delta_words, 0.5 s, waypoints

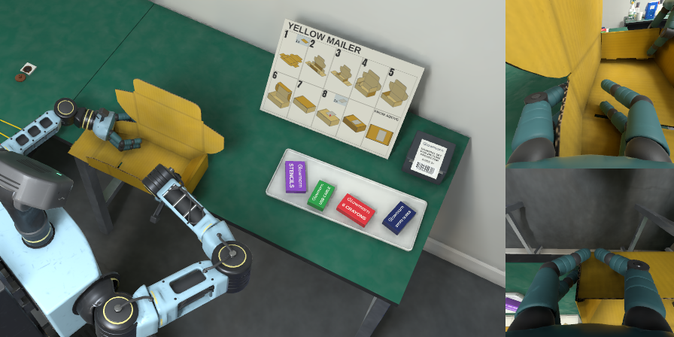R -143 1662 883, 13 96 26, -90 0 44, 4, tips 19 -6 129, 19 14 129, -19 34 131, -19 -21 130. L -269 1660 1098, 95 25 -18, -22 12 -97, 30, tips 19 23 131, 19 -23 131, -19 -23 131, -19 23 131. Base. Camera 1692, 4 86 51, 100 -4 0

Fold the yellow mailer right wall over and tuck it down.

R right 8 down 4 near 2 tipaway 1 tipright 1 close 4t500504499i500496498m500489498r500511497 L right 1 down 10 away 1 tipaway 1 close 15t500501500i500507498m500500500r500503501 B500500500
